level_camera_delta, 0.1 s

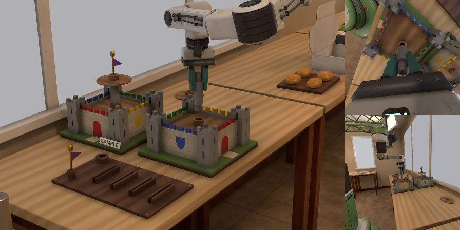R 68 551 1699, 0 100 0, -99 0 -14, 29. Base. Camera 771, -1 35 93, 100 2 0

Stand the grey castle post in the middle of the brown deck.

R500505501500500500490 B500500500
